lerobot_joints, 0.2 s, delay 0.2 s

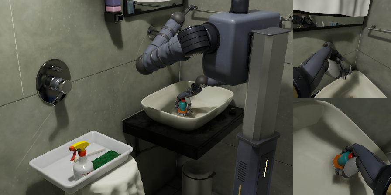R joints 21 31 -56 90 11 -49 42, 498 -124 774, 1 0 -100, 96 28 1, 50, tips 17 15 124, 21 80 125, 5 79 125, -13 73 122, -27 75 109. L joints 58 6 -53 103 20 -74 80, 574 -138 1213, 22 -64 -74, -97 -3 -26, 20, tips 15 -23 124, 16 -72 126, 6 -43 74, -10 -40 66, -22 -39 59. Torso joints 811. Base. Camera -911 1148 1622, 75 -54 -38, -58 -81 0
{"right_j1.pos": 21.2, "right_j2.pos": 30.7, "right_j3.pos": -56.2, "right_j4.pos": 90.3, "right_j5.pos": 10.7, "right_j6.pos": -48.6, "right_j7.pos": 42.0, "right_grip.pos": 52, "right_thumb_x.pos": 16.6, "right_thumb_y.pos": 14.8, "right_thumb_z.pos": 124.2, "right_index_x.pos": 21.2, "right_index_y.pos": 79.9, "right_index_z.pos": 125.3, "right_middle_x.pos": 4.8, "right_middle_y.pos": 79.3, "right_middle_z.pos": 124.6, "right_ring_x.pos": -12.5, "right_ring_y.pos": 72.6, "right_ring_z.pos": 121.6, "right_little_x.pos": -27.4, "right_little_y.pos": 74.9, "right_little_z.pos": 109.4, "left_j1.pos": 58.5, "left_j2.pos": 5.9, "left_j3.pos": -52.8, "left_j4.pos": 103.1, "left_j5.pos": 20.2, "left_j6.pos": -73.8, "left_j7.pos": 79.7, "left_grip.pos": 21, "left_thumb_x.pos": 14.9, "left_thumb_y.pos": -22.8, "left_thumb_z.pos": 124.4, "left_index_x.pos": 15.5, "left_index_y.pos": -71.8, "left_index_z.pos": 125.7, "left_middle_x.pos": 6.2, "left_middle_y.pos": -43.3, "left_middle_z.pos": 73.8, "left_ring_x.pos": -9.7, "left_ring_y.pos": -40.0, "left_ring_z.pos": 66.1, "left_little_x.pos": -21.5, "left_little_y.pos": -39.1, "left_little_z.pos": 59.5, "t1.pos": 811.2, "forward.pos": 0.0, "left.pos": 0.0, "turn_left.pos": 0.0}

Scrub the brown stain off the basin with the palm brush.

{"right_j1.pos": 15.1, "right_j2.pos": 39.6, "right_j3.pos": -54.2, "right_j4.pos": 97.4, "right_j5.pos": 10.8, "right_j6.pos": -45.4, "right_j7.pos": 43.3, "right_grip.pos": 36, "right_thumb_x.pos": 17.3, "right_thumb_y.pos": 38.7, "right_thumb_z.pos": 120.2, "right_index_x.pos": 20.6, "right_index_y.pos": 64.9, "right_index_z.pos": 123.1, "right_middle_x.pos": 4.8, "right_middle_y.pos": 70.4, "right_middle_z.pos": 123.6, "right_ring_x.pos": -12.5, "right_ring_y.pos": 72.6, "right_ring_z.pos": 121.7, "right_little_x.pos": -27.3, "right_little_y.pos": 74.7, "right_little_z.pos": 109.4, "left_j1.pos": 58.5, "left_j2.pos": 5.8, "left_j3.pos": -52.8, "left_j4.pos": 102.9, "left_j5.pos": 20.2, "left_j6.pos": -73.7, "left_j7.pos": 79.7, "left_grip.pos": 20, "left_thumb_x.pos": 15.0, "left_thumb_y.pos": -23.0, "left_thumb_z.pos": 124.4, "left_index_x.pos": 15.5, "left_index_y.pos": -71.4, "left_index_z.pos": 125.7, "left_middle_x.pos": 6.1, "left_middle_y.pos": -43.4, "left_middle_z.pos": 74.1, "left_ring_x.pos": -9.7, "left_ring_y.pos": -40.0, "left_ring_z.pos": 66.2, "left_little_x.pos": -21.0, "left_little_y.pos": -39.1, "left_little_z.pos": 59.4, "t1.pos": 811.1, "forward.pos": 0.0, "left.pos": 0.0, "turn_left.pos": 0.0}
